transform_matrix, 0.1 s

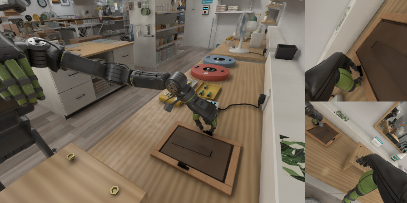R 358 42 289, 0 0 -100, 100 0 0, 96, tips 15 -12 123, 21 106 124, 4 106 125, -13 107 122, -28 104 102. L 695 437 30, 12 26 -96, -99 8 -10, 10, tips 15 -30 123, 15 -67 126, 6 -43 74, -10 -40 66, -22 -39 60. Camera 774 -61 440, -47 71 -52, 84 54 -2
right matrix: -0.001 1.000 -0.001 0.358 1.000 0.001 -0.001 0.042 -0.001 -0.001 -1.000 0.289; gripper: 0.096; thumb: 0.015 -0.012 0.123; index: 0.021 0.106 0.124; middle: 0.004 0.106 0.125; ring: -0.013 0.107 0.122; little: -0.028 0.104 0.102
left matrix: -0.049 -0.991 0.121 0.695 -0.964 0.079 0.255 0.437 -0.263 -0.104 -0.959 0.030; gripper: 0.010; thumb: 0.015 -0.030 0.123; index: 0.015 -0.067 0.126; middle: 0.006 -0.043 0.074; ring: -0.010 -0.040 0.066; little: -0.022 -0.039 0.060

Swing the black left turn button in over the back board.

right matrix: 0.000 1.000 -0.001 0.358 1.000 0.000 0.000 0.041 0.000 -0.001 -1.000 0.289
left matrix: -0.206 -0.964 0.167 0.694 -0.936 0.244 0.254 0.433 -0.285 -0.104 -0.953 0.020; gripper: 0.013; thumb: 0.017 -0.026 0.125; index: 0.016 -0.066 0.125; middle: 0.006 -0.043 0.075; little: -0.021 -0.039 0.060
